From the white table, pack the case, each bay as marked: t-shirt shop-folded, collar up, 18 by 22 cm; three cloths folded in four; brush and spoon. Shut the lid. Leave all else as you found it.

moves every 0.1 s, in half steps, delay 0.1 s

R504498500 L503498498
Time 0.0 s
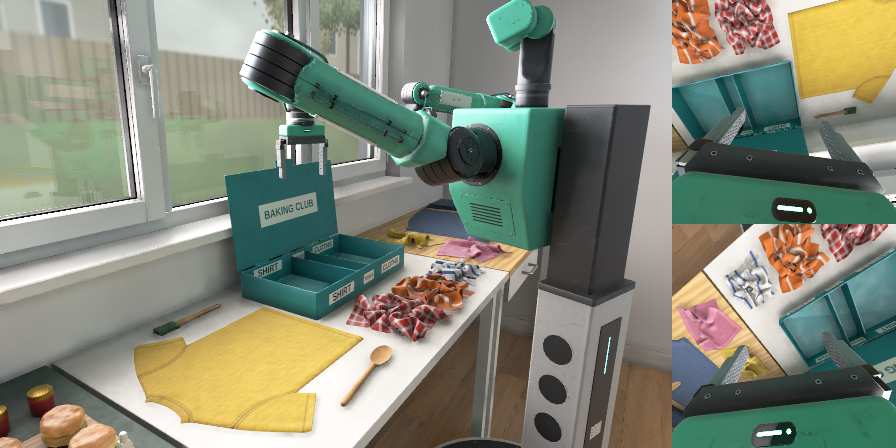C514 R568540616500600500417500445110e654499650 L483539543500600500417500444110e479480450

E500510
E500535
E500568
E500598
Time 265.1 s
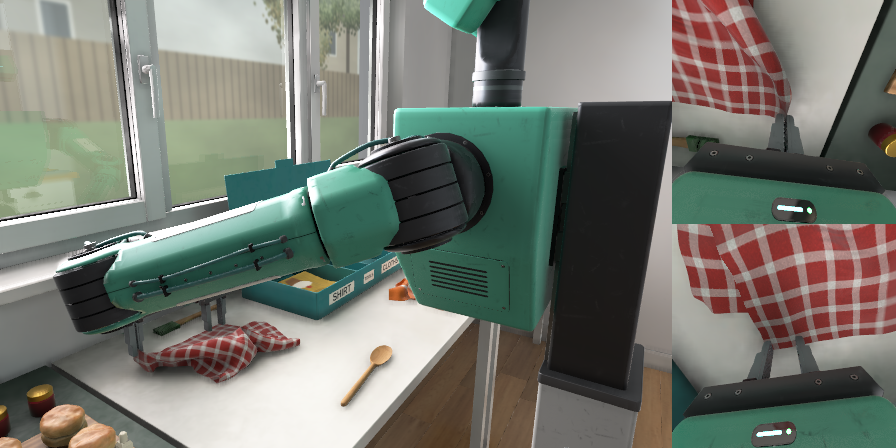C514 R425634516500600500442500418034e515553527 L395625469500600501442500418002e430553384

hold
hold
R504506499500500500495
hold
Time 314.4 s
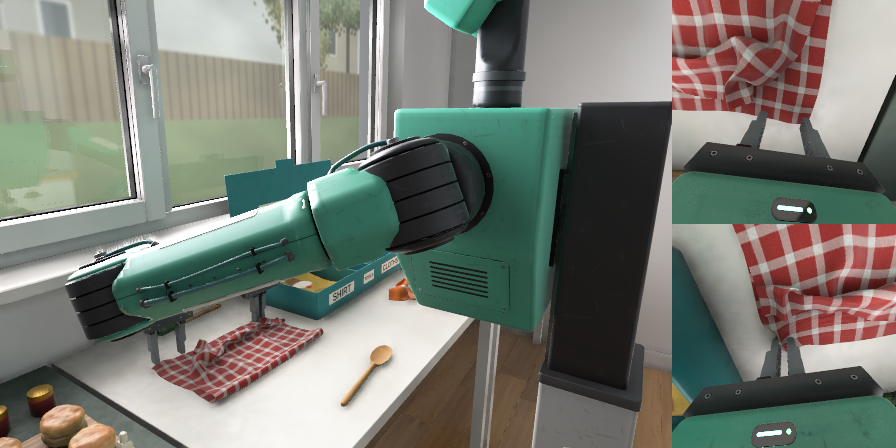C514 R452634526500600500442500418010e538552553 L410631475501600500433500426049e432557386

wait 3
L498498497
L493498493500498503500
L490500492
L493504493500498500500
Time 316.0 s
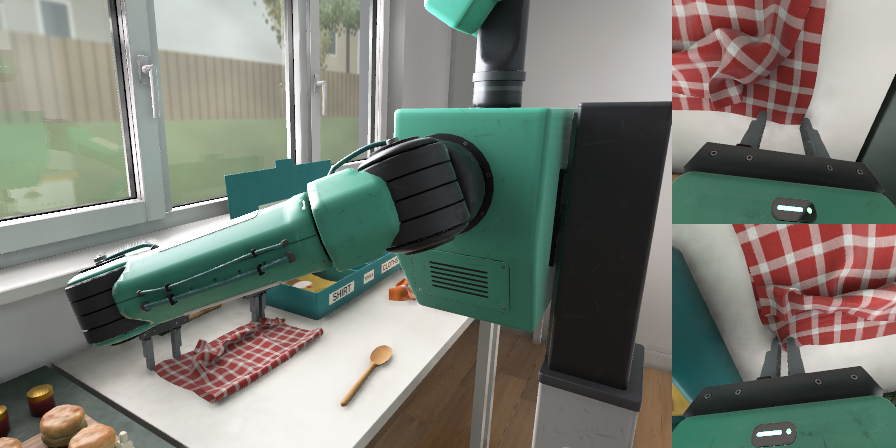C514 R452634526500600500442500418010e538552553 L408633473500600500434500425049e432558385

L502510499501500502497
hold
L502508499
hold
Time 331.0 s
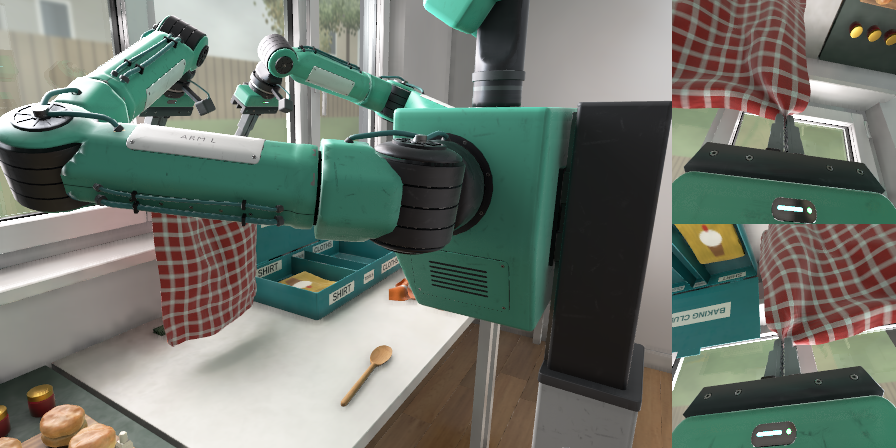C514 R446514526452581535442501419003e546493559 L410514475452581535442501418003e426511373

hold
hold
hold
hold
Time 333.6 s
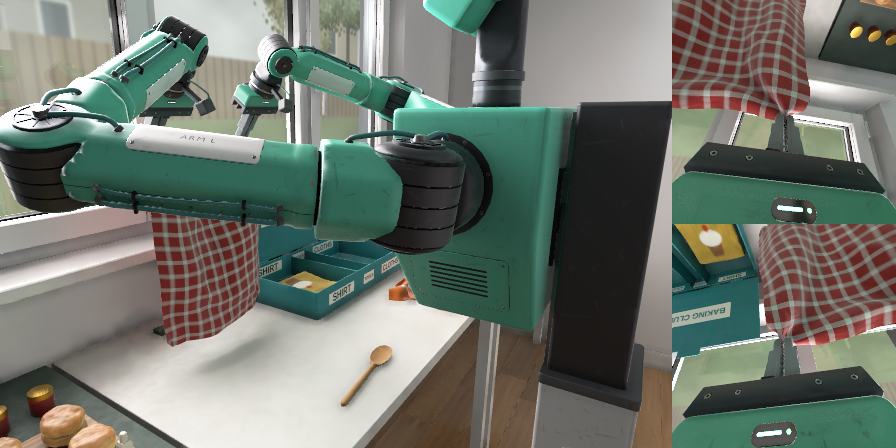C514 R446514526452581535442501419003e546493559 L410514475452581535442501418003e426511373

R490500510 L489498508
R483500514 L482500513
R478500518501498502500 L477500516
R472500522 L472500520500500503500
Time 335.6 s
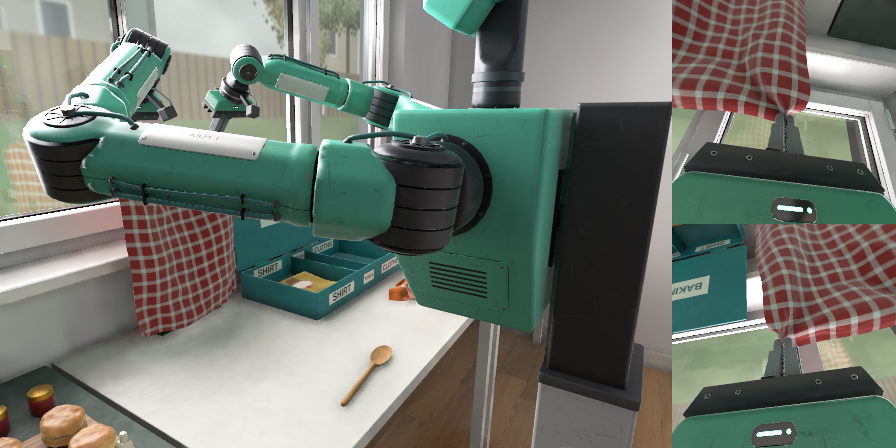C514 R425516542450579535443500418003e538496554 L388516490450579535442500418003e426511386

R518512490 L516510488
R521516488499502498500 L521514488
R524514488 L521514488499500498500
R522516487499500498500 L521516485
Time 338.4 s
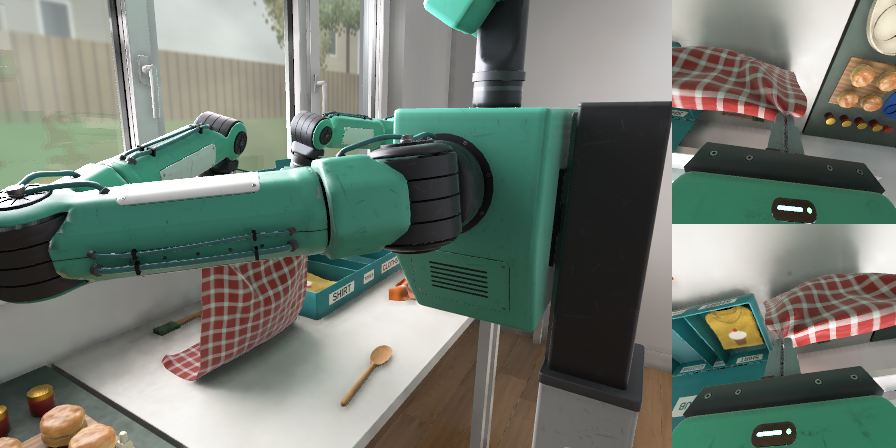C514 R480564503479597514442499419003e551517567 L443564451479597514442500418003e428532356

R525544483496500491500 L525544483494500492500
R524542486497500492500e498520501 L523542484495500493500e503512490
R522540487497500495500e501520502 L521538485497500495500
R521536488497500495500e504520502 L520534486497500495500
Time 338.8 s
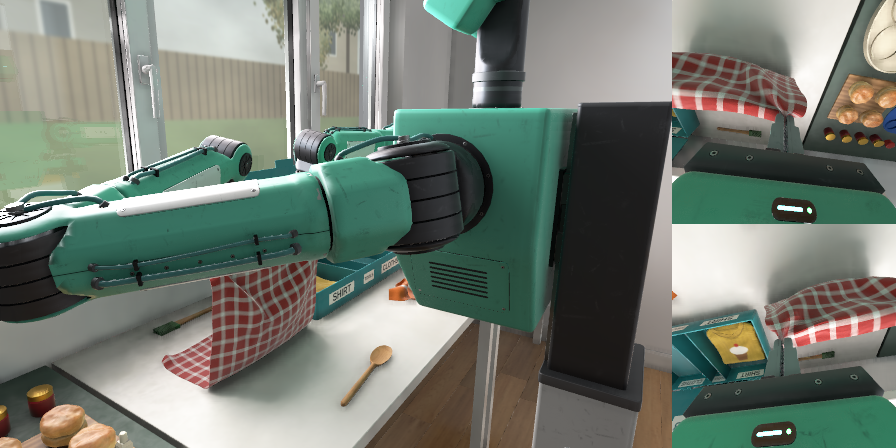C514 R485574500485598511442500419003e550522567 L447574447484598511442500418003e429535354

R519534489497500495500 L519532489497500495500
R518530490497500495500 L518530490497500495500
R515526490497500495500 L515526490497500495500
R515524490 L515524490498500497500
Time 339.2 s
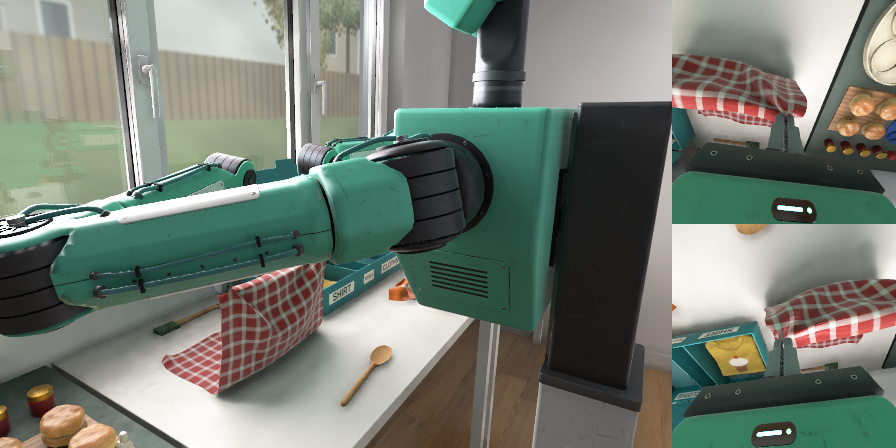C514 R488581497489599508442500419003e550526567 L451581445488599508442500418003e429538353

R515522490498500497500 L515522490496500498500
R514522492498500497500 L513520491496500498500
R513520494498500497500 L513518494498500497500
R509510496 L508512494
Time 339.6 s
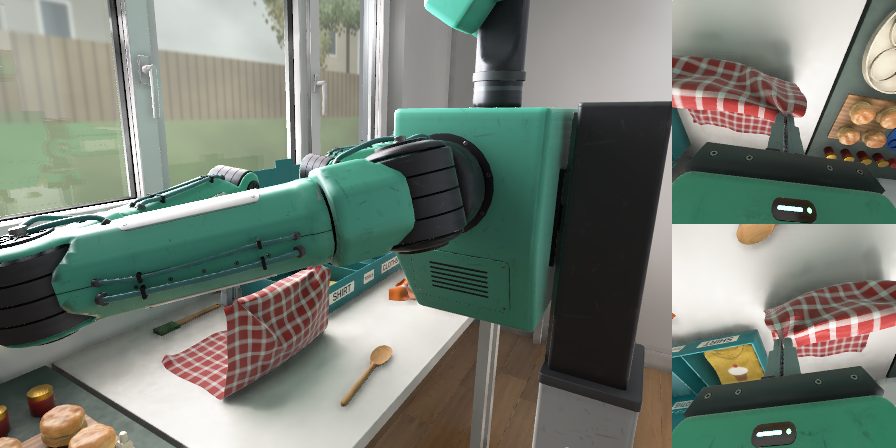C514 R491586495491599507442500419003e551530567 L453586443491599506442500418003e430540352

R504502499
hold
hold
hold
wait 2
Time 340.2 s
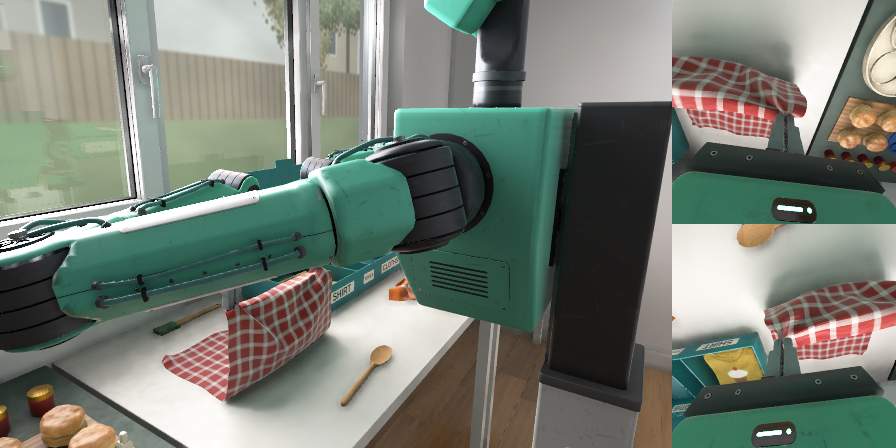C514 R491587495491599506442500419003e551530567 L453587443491599506442500418003e430541351

R501498502
hold
R503498500
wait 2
R512502499 L507498503
R519506499 L512498506
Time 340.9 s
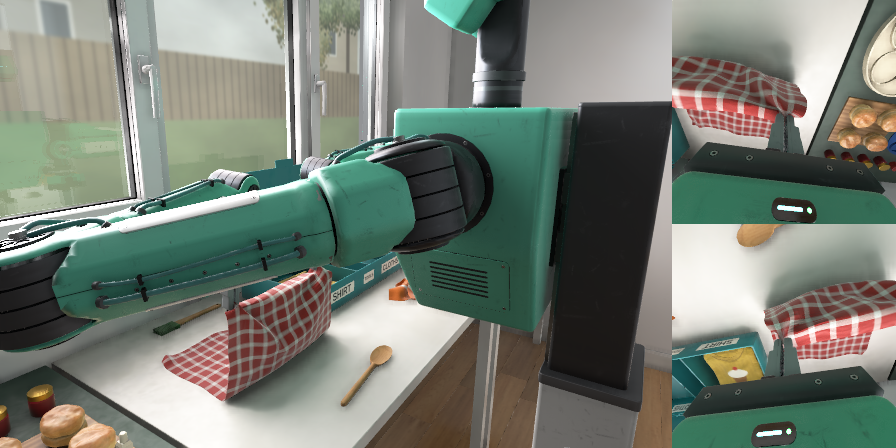C514 R491587495491599506442500419003e551530567 L453587443491599506442500418003e430541352

R522508499 L513500508
R520508501 L513500508499500498500
R518510502499500498500 L513500508
R516510501 L511502509
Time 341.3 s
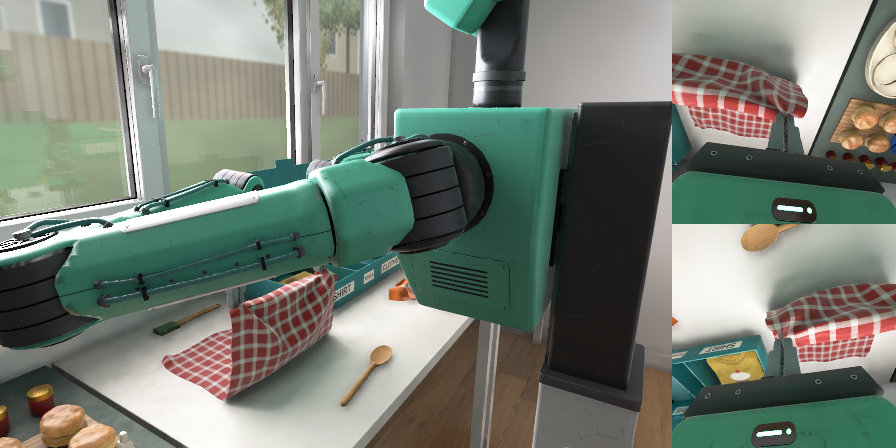C514 R495589495491599506442500419003e554532568 L456587445492599506442500418003e429541355

R514510502 L509502509
R509510506 L506502508
R501510509499498498500 L501504512499500498500
R492512513498498497500 L492508516498500497500
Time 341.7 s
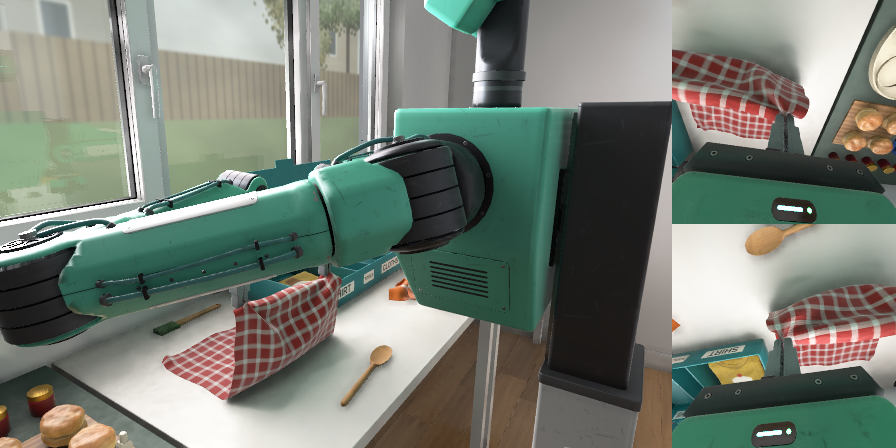C514 R497591497492599506442500419003e556533569 L457588447492600506442500418003e429542358

R481512521498500497500 L479510522498500497500
R474512526498500497500 L471512528498500497500
R469512529498500497500e500502500 L466514531498500497500
R467516530498500497500e496500498 L464516533498500497500
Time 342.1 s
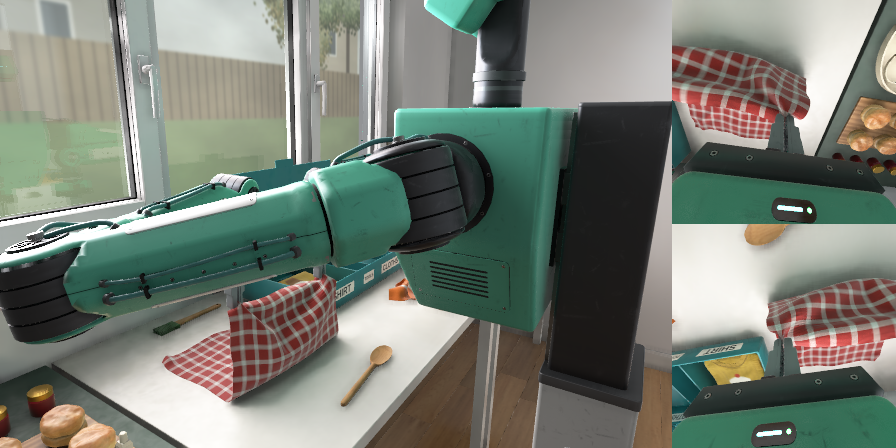C514 R492594501495600504442500418003e556534569 L452590452495600504442500418003e429544362

R468520527498500497500 L467518530498500497500
R471522525498500497500 L470522526498500497500
R471526525498500497500 L470528526498500497500
R468530525498500497500 L468532527498500497500
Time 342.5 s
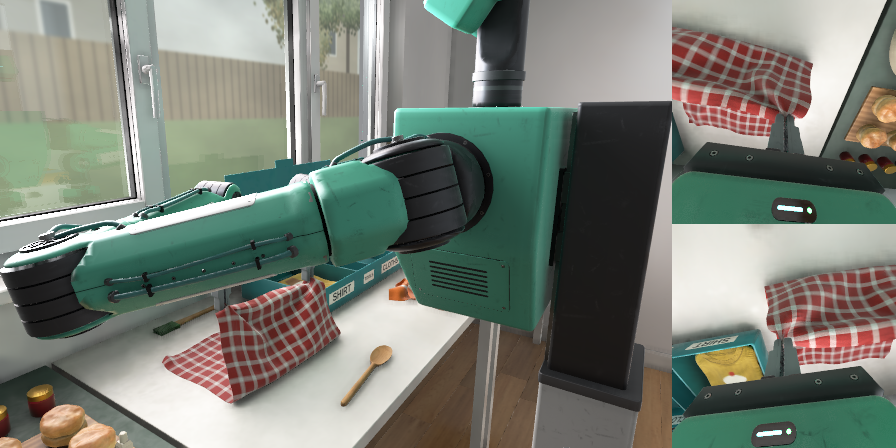C514 R485599508498600502442500418003e555536568 L444595459498600501442500418003e428546367

R470534523498500497500 L467532526498500497500
R471534525 L467534526
R471532525 L468534525500500500500
R470532523500500500500 L471534525
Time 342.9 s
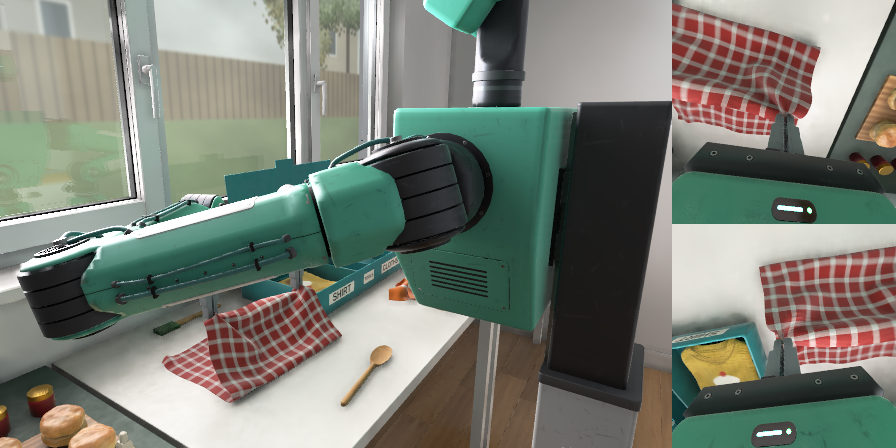C514 R477607513500600500442500418003e553540567 L436603465500600500442500418003e429549373

R470534523 L470534523e501508526
R473534524 L472534522
R474532523e486508490 L473534521
R473530521 L475534520
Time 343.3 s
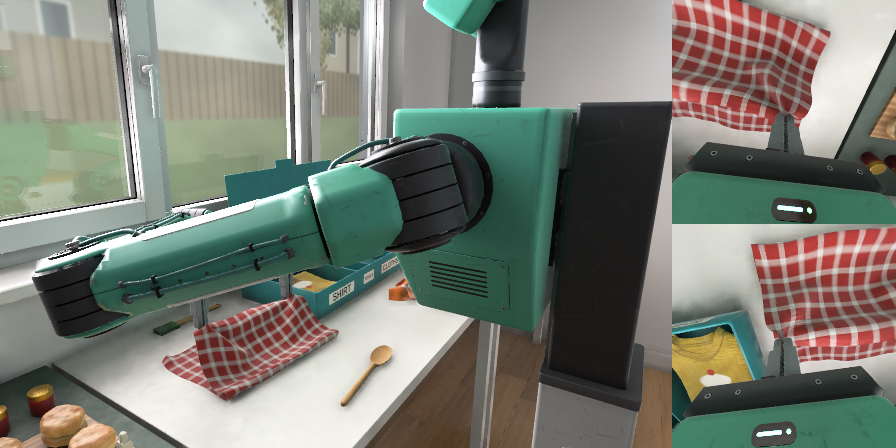C514 R471615518501600500442501418003e550543564 L429611470500600500442500418003e429551378

R472528520 L475532520
R475528517 L477530519
R478524518 L478530518
R481520518 L480526514
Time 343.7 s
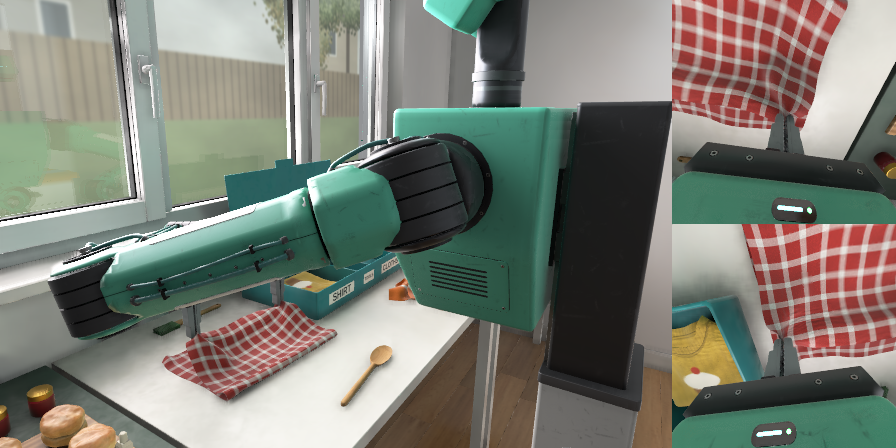C514 R464621523501600500442500418003e547546562 L424619474500600500442500418003e431554382

R483518514 L482522513
R485516510 L484520512
R489514508 L487518509
R489512508 L491516509
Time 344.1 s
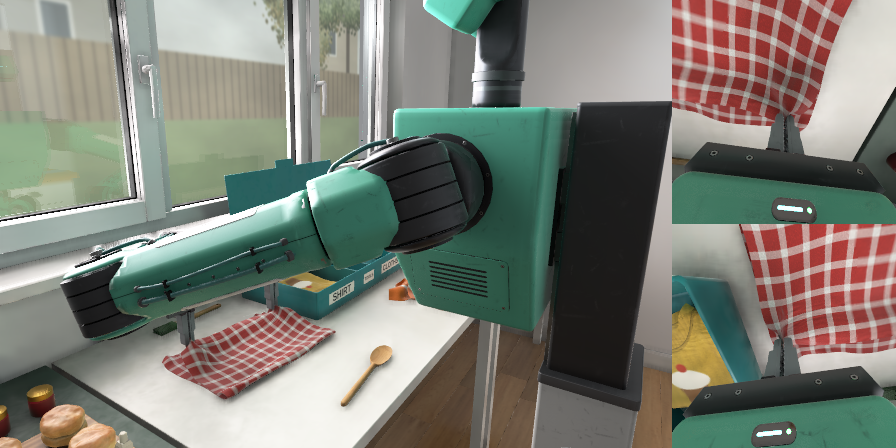C514 R461626526500600500442500418003e545548560 L419624477500600500442500418003e432556386

R490510507 L491514509
R492508506 L490512507
R493506505 L493510505
R493506505 L493510505
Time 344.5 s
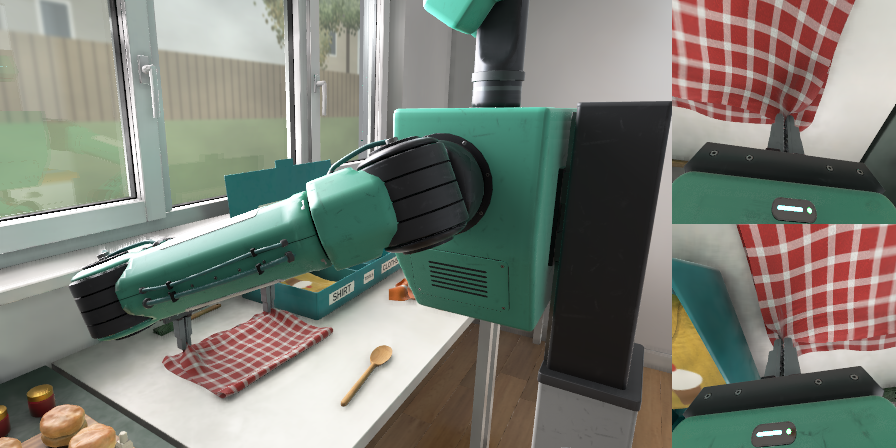C514 R458628528500600500442500418003e543549559 L417627479500600500442500418003e432558388

R495506506 L493510505
R496506505 L495508503
R498502501
L500498500
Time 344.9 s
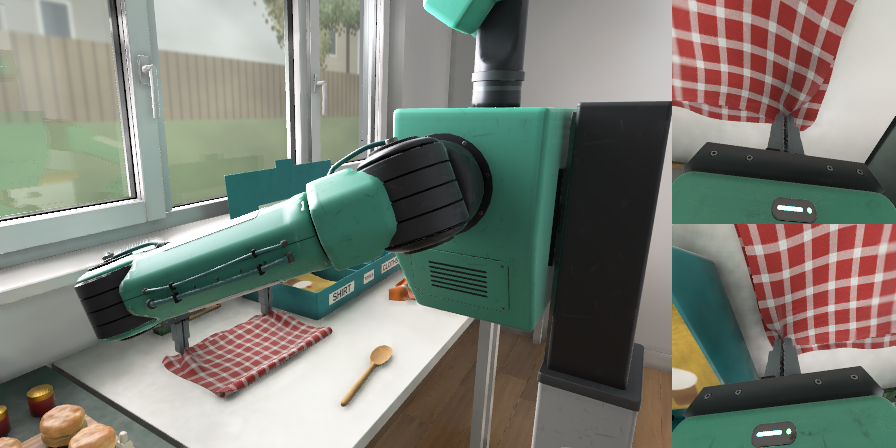C514 R457630529500600500442500418003e542550558 L416630480500600500442500418003e433559390

hold
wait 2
R500502500 L502502499
R500506500 L500504500
R498508501 L500508500
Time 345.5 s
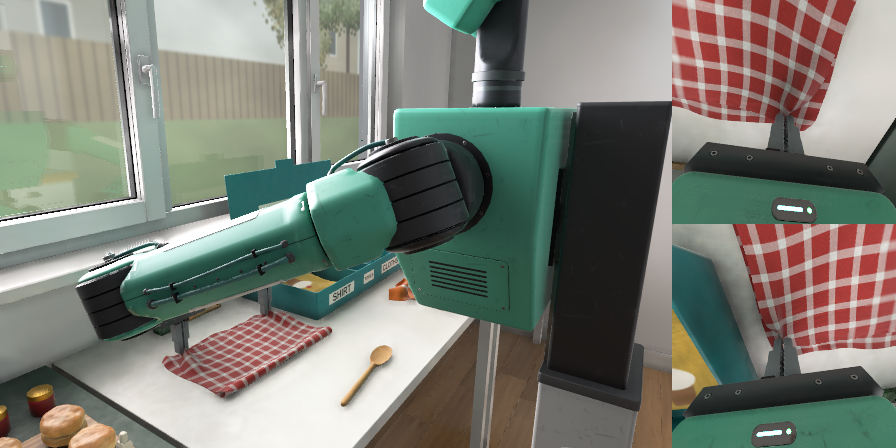C514 R456630529500600500442500418003e542550557 L415630480500600500442500418003e433559390

R498510501498500501500 L501510502
R498510501 L501510502
R501510502500502500506 L500506500498500501507
R501510502 L498504497
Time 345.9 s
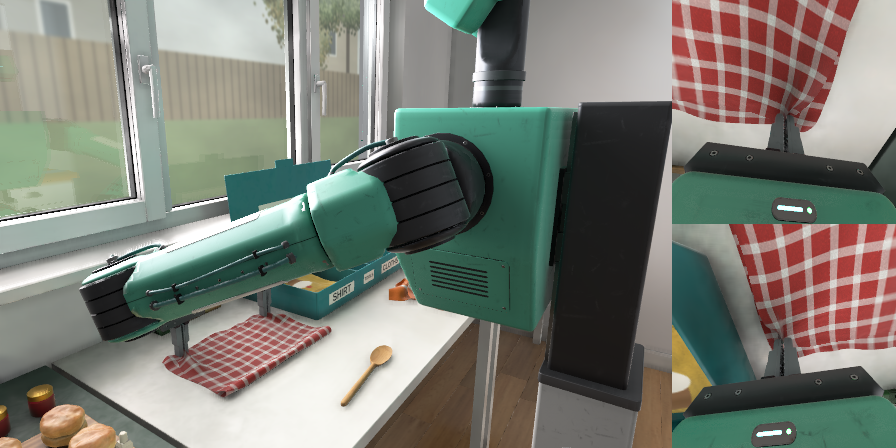C514 R456632529500600500442500419003e542551557 L415632480500600500442500418009e434560391

R502508503500500500508 L497500495500500500508
R504500502 L497498492
R507496503501500502504 L499496491500500500507
R507496503 L499498491
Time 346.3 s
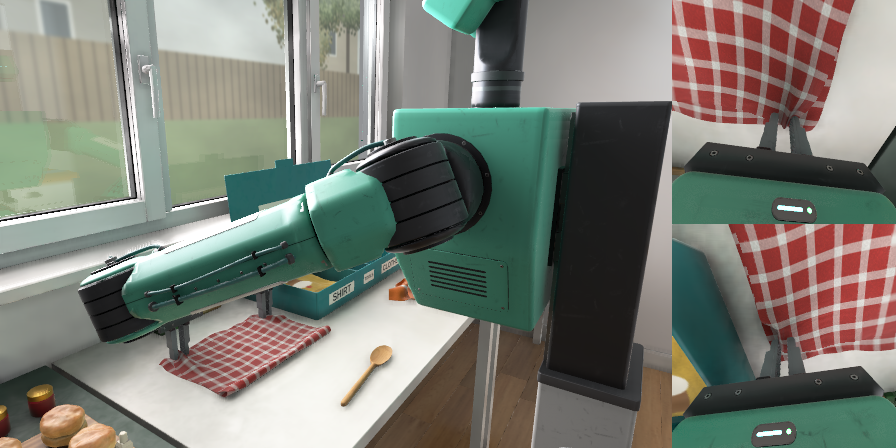C514 R456633530500600500442500419015e542552557 L414633479500600499442500418024e433560390

R505498504500500500504 L497498492500500500507
L495498493
R504498502500500500504 L495498493500500500506
R505498504 L497498492
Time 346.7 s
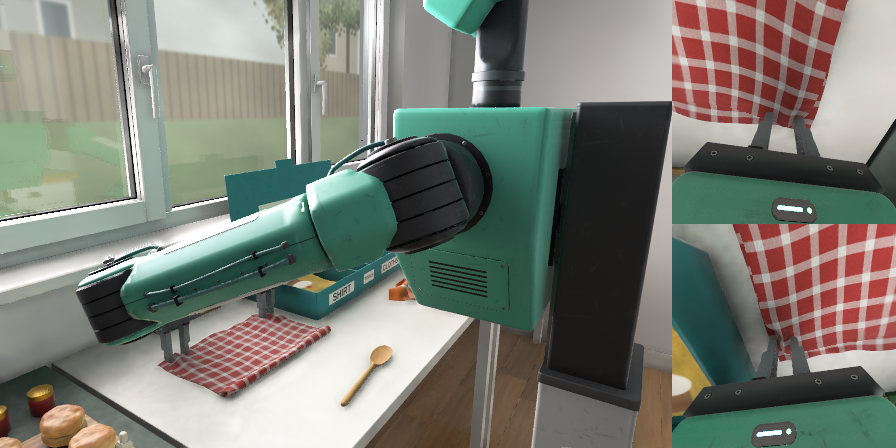C514 R457633531500600500442500419023e543552558 L413633478500600499442500418037e433560389

R505498504500500500504 L499498491501500502508e497494500
R505498504 L498498494
L498498494500500500500
hold
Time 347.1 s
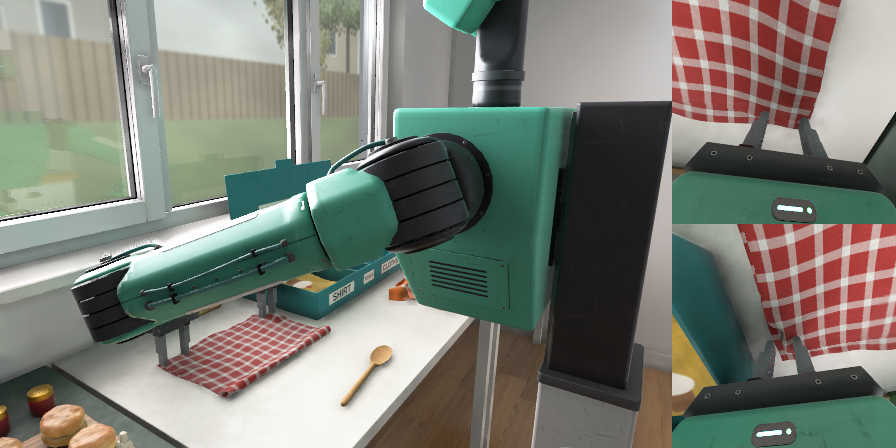C514 R457633531500600500442500419027e544552558 L412633476500600500442500418045e433559387

R503496500 L500496497
R503488500 L500488500
R502478499500500500504e494486502 L500480500
R500470497 L503472500
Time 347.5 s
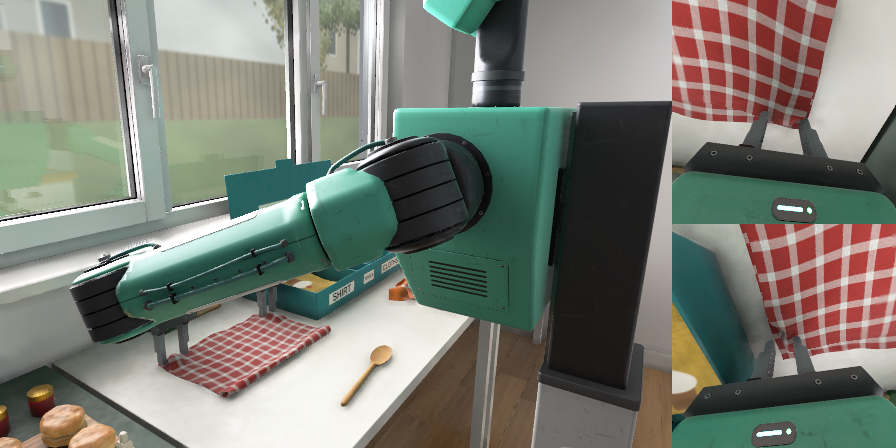C514 R457631532500600500442500419030e544550559 L412631476500600500442500418045e432558387

R500464497500500500506 L502468499
R503462493 L503464500
R505460487500500500504 L503464505
R511462478 L504464517
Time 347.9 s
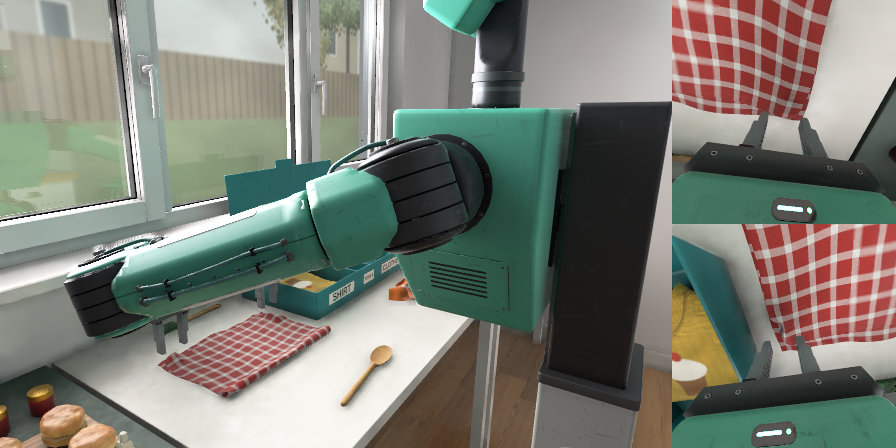C514 R458623530500600500442500419040e544546560 L412624477500600500442500418045e431555387

R516466471500500500503 L504466527500500500503
R521472468 L505472531
R521478468 L506478530
R519484472 L507482527
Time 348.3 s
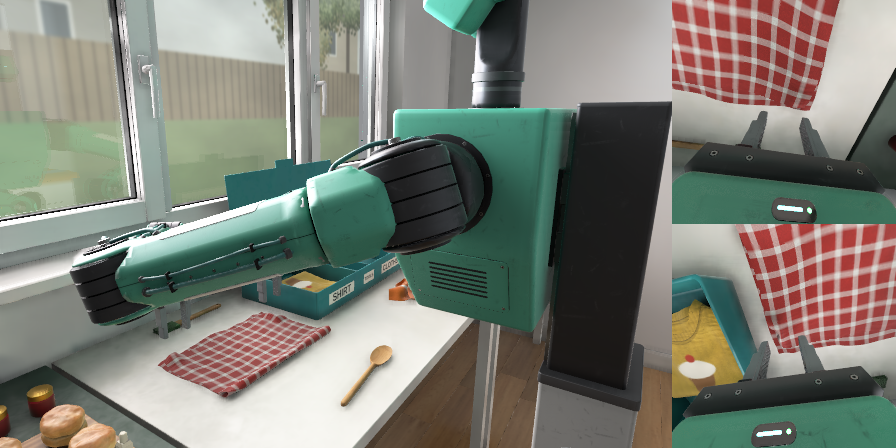C514 R461617524500600500442500419043e545544562 L413618483500600500442500418048e431553392

R516488477e498490501 L505488521
R510494486e497494500 L504494512
hold
hold
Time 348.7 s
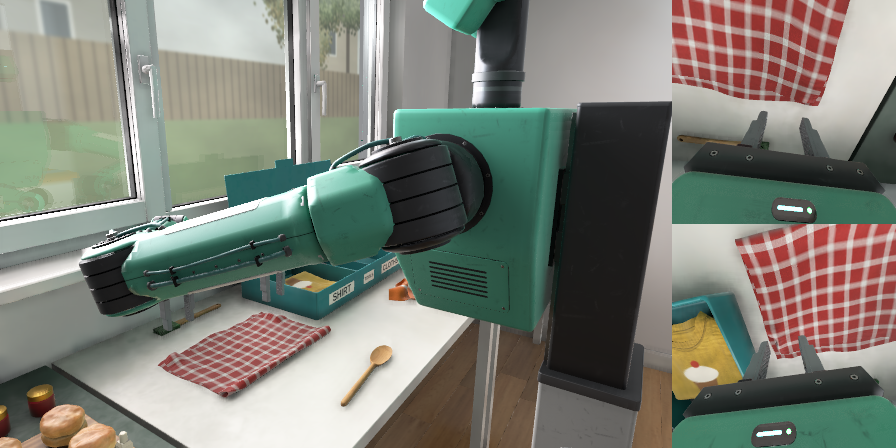C514 R463616521500600500442500419043e546543562 L413617486500600500442500418048e432553395

hold
R503498498
R502498496500500500503
R508498490 L505498504
R512496482 L509498509
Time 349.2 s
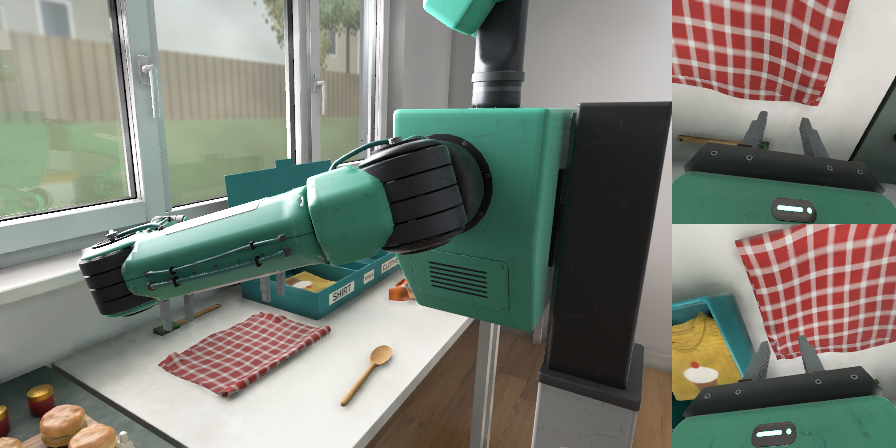C514 R463616520500600500442500419045e546543562 L413617486500600500442500418048e432553395

R516494477 L511498512
R518494473 L512498514500500500503
R519496467 L515500514e504496519
R520496462500500500504 L517502517
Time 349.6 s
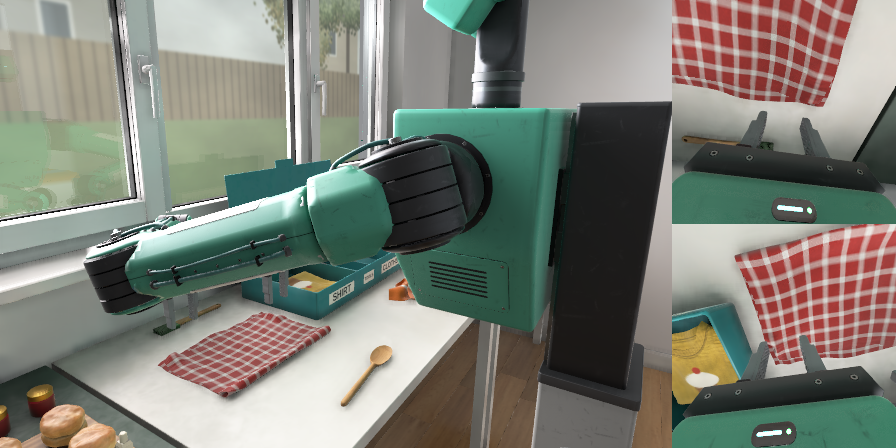C514 R466615516500600500442500419046e546543562 L415617489500600500442500418051e432553398

R521496456 L517502520
R521496453500500500503 L518502522
R520498449 L519504523
R519498443 L522506524501500502503
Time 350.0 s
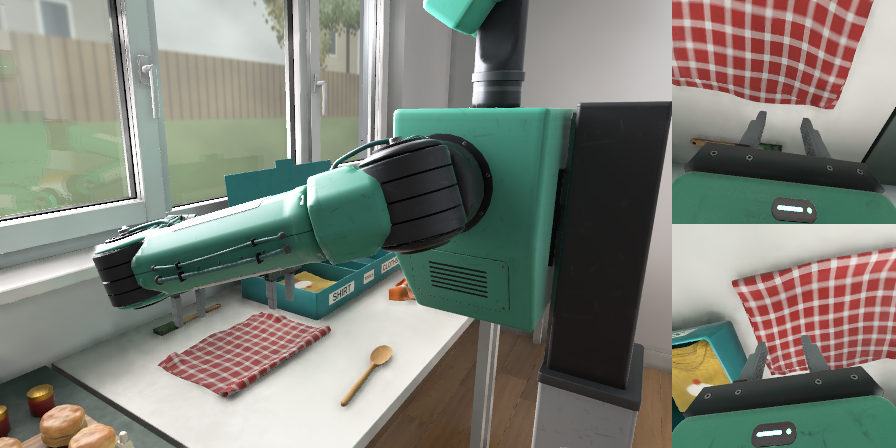C514 R471615505500600500442500419051e544545561 L418618494500600499442500418051e434553403

R516500440e476502483 L522508524
R516502435 L522510524
R512504433 L521514522
R507508434500498500503 L520516518
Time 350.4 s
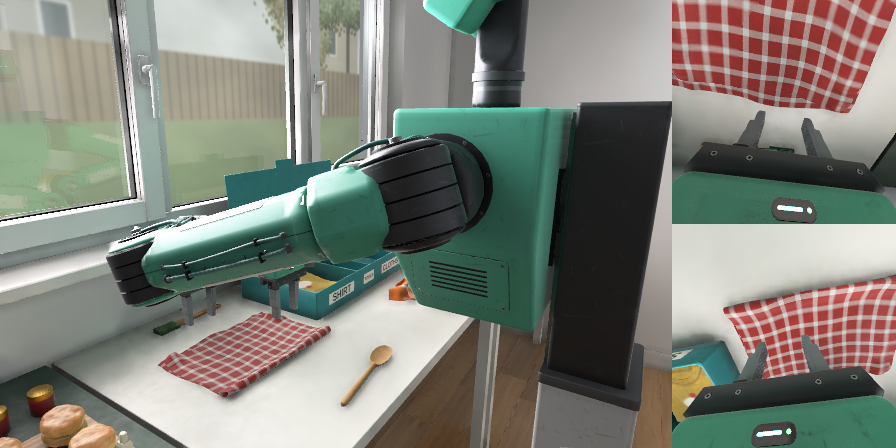C514 R474615492500600500442500419051e539546556 L423620500500600500442500418054e436555408

R505512441 L519516516
R505514448 L518516515
R501514460 L516516513
R500514468 L516516508
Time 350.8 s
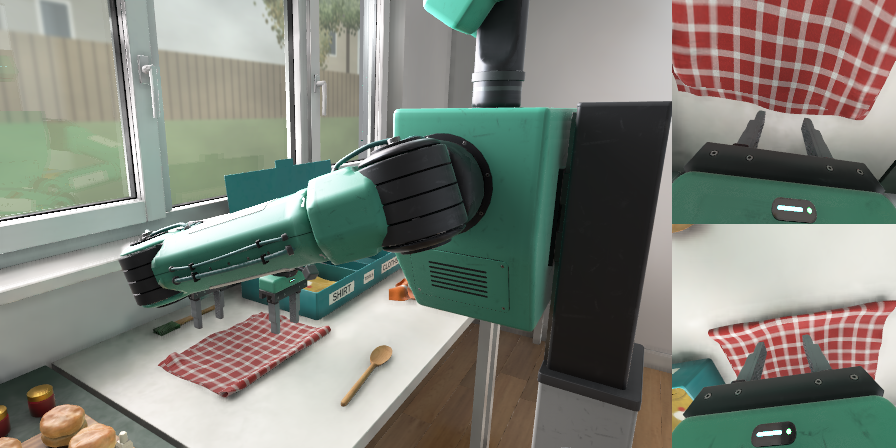C514 R475618480500600500442500418054e533550550 L426624503500600500442500418054e438557412

R498518477 L513514508
R499522481 L512512506
R500524486 L511512505
R500522490 L508510504
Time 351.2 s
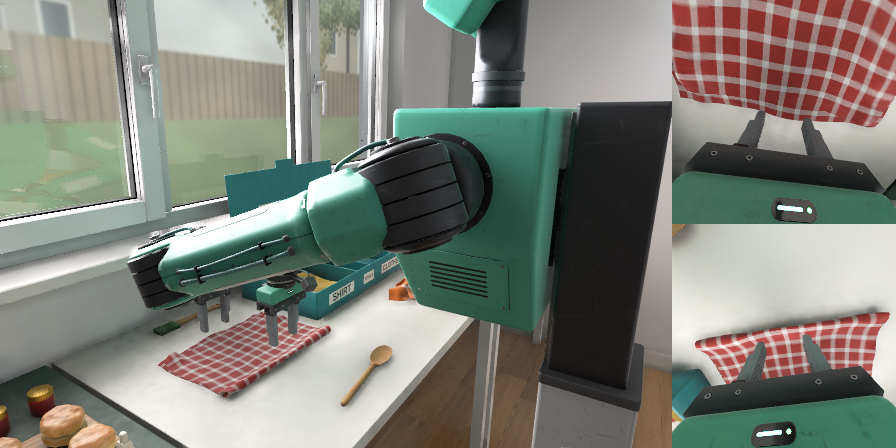C514 R474622475500600500442500418054e531552548 L429627505500600500442500418054e439559413

R501512494
R500502497
hold
hold
L502498499
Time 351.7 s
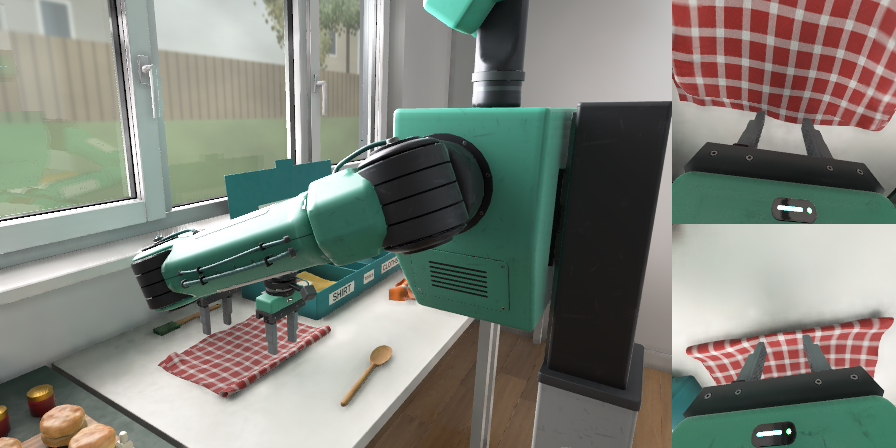C514 R474625474500600500442500418054e531554546 L429629506499600500442500418054e440560414

hold
R502498499
hold
R500498497
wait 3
R501502502 L502500499
R501506502 L502502499
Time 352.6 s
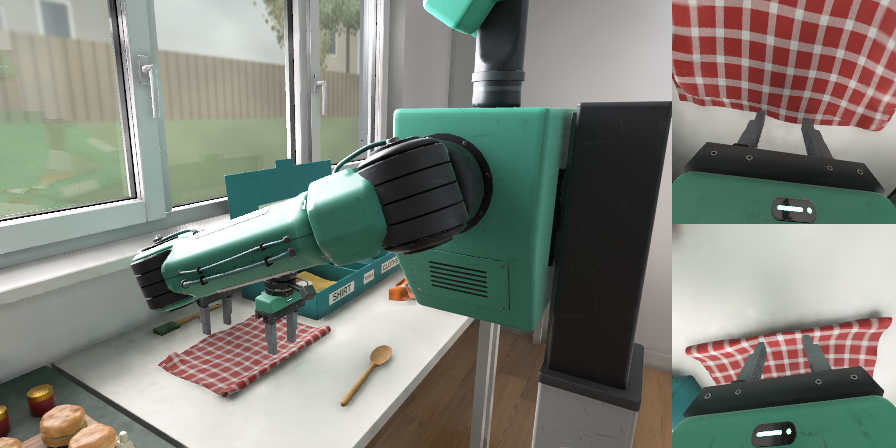C514 R473625474500600500442500418054e530554546 L429629506500600500442500418054e440560414

R501510502e498502497 L502504499
R500512503502502499500e498502497 L502504499502500499500
R500516503e498504497 L502506499
R503518500 L502508499
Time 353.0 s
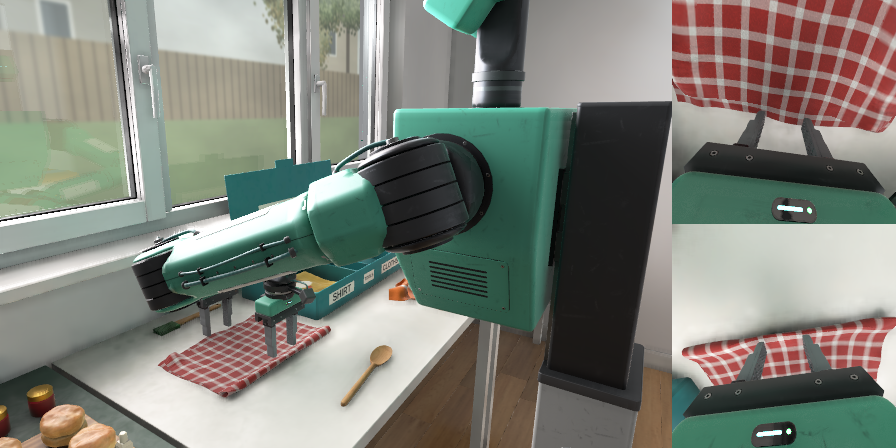C514 R473628475500600500442500419054e530555546 L429630506500600500442500418054e440560414

R503516500 L503508500
R503514500 L503506500
R503512500 L502504499
R502508499500500500497 L502502499
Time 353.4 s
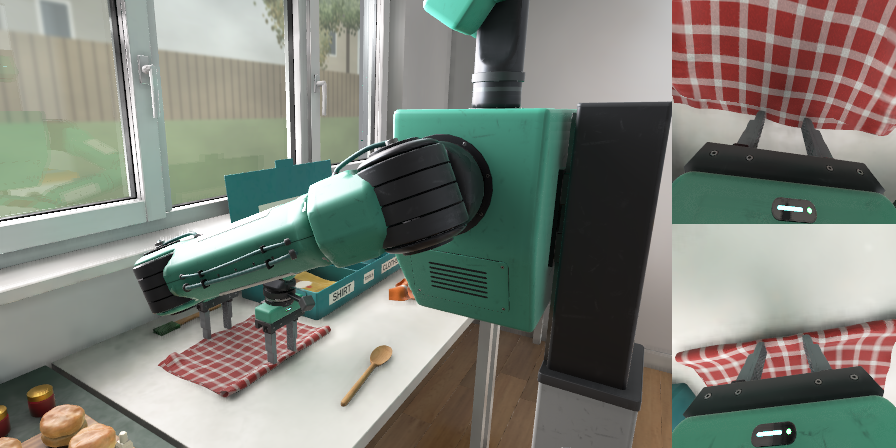C514 R473631475501600500442501419054e530556545 L429632506500600500442500418054e441561414

R502504499
L502498499
hold
hold
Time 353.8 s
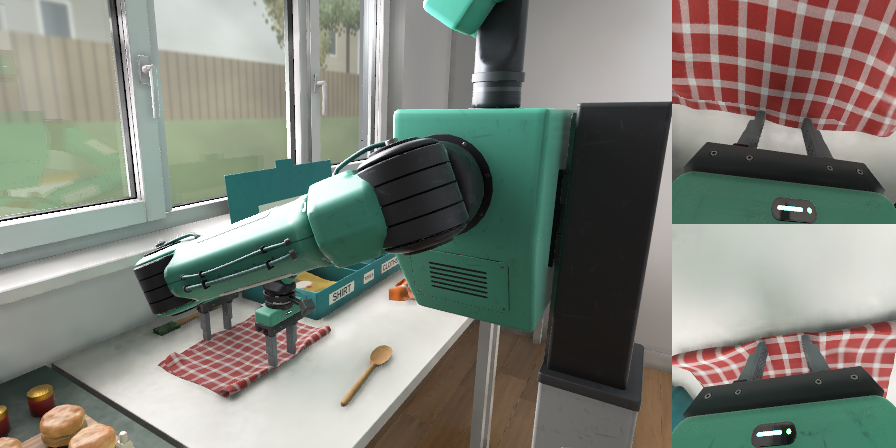C514 R473633475501600500442501419051e531557545 L429633506500600500442500418054e441561414

hold
R502498499500500500503
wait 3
R502500499 L502502499
R502504499 L502504499
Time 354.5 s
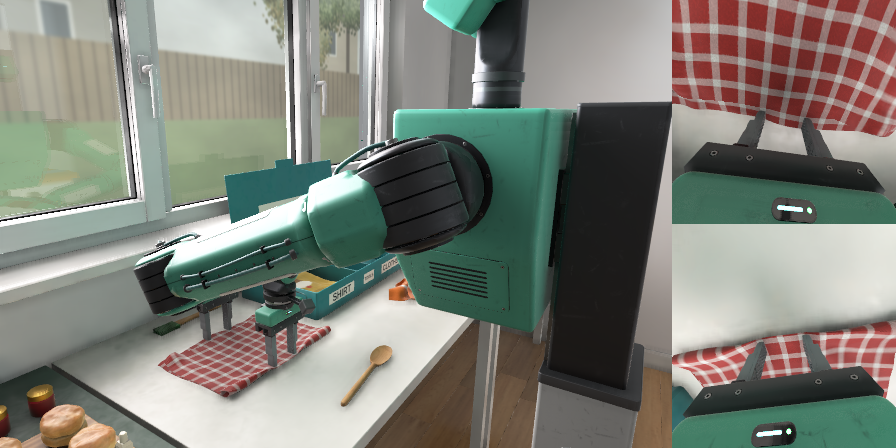C514 R473633475501600500442501419054e530557545 L429633506500600500442500418054e441562414

R502506499 L502506499
R503506500 L502508499
R503506500500500500497
R503508500500500500509
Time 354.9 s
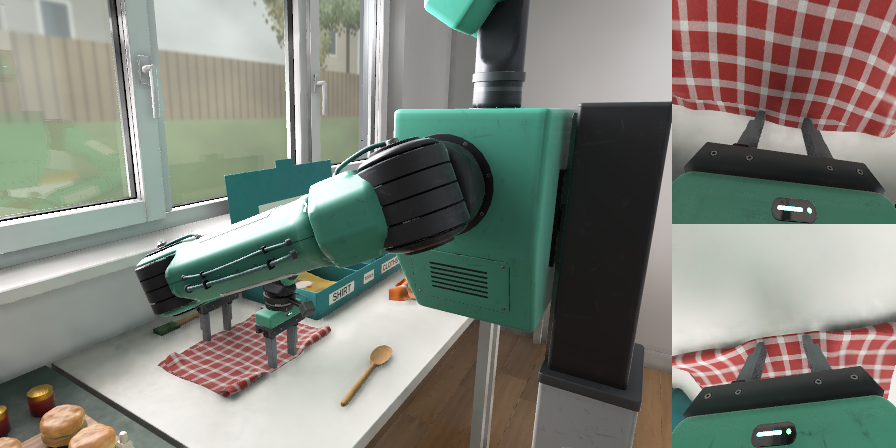C514 R473634475500600500442500419054e531558545 L429633506500600500442500418054e441562415

hold
L502506499
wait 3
R501506502
hold
R503506500502500499495 L502506499502500499492
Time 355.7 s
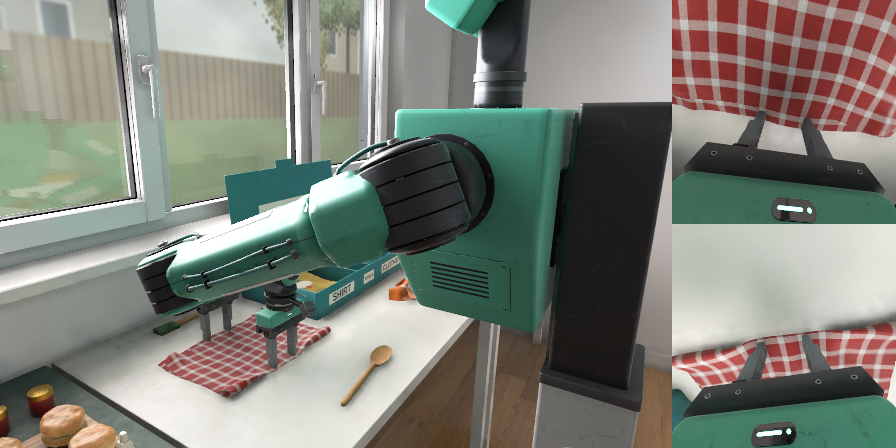C514 R473634475500600500442500419053e531558545 L429633506500600500442500418054e441562415

hold
hold
R501504502
R501506502500500500494 L504506499500500500496
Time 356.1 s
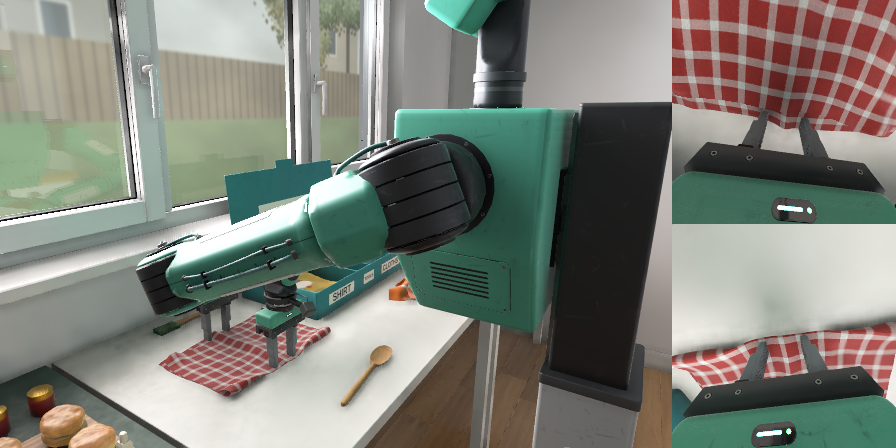C514 R473634474500600500442500419048e531558545 L429633506500600500442500418047e441562415

hold
hold
hold
R503504500502500499495 L504508499500500497495
R503506500
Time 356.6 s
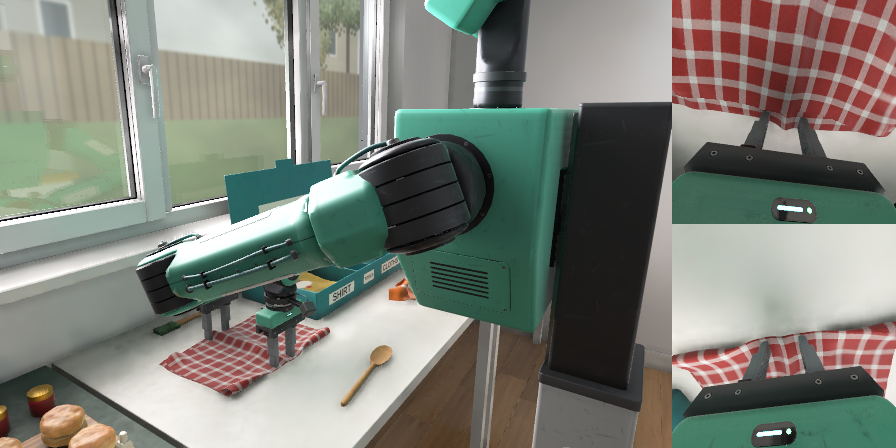C514 R473634474500600500442500419038e531558545 L429633506500600500442500418038e441562415

L503506500
hold
R503506500500500500494 L502506499500500500494
hold
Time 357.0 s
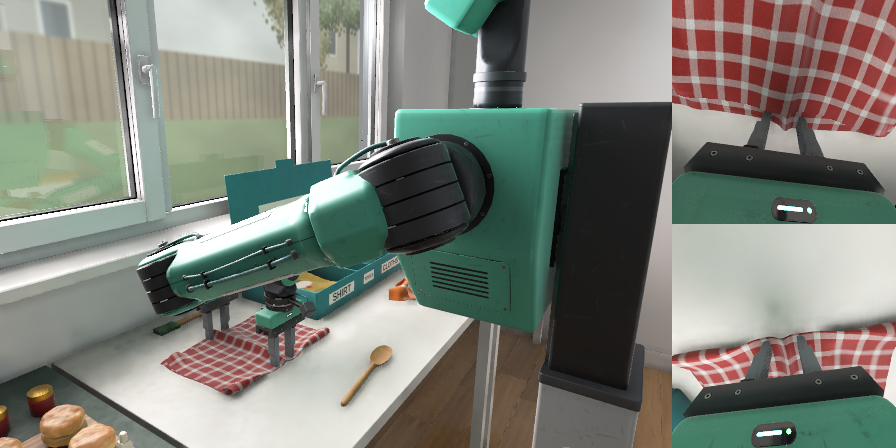C514 R473634474500600500442500419033e531558545 L429633506500600500442500418033e442562415

hold
hold
R503506500500500497495 L503508498502500499495
hold
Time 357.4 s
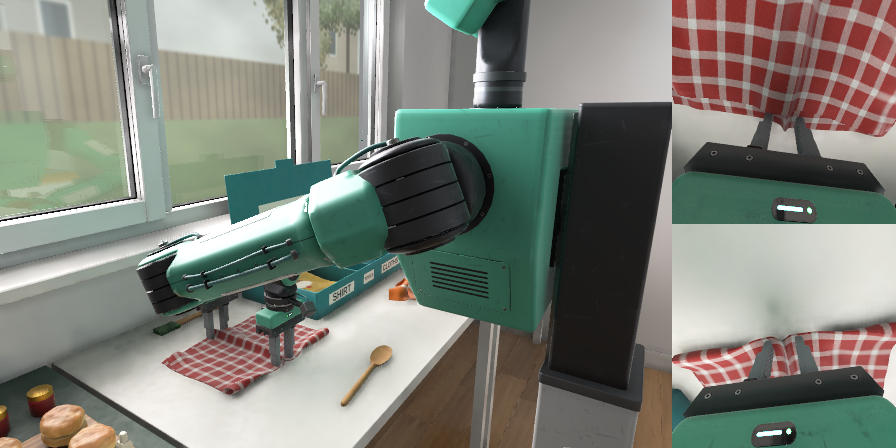C514 R473634474500600500442500419029e531558545 L429633506500600500442500418028e441562415

hold
L504506499
R502506503500500500494 L504506499500500500495
hold
L502508499
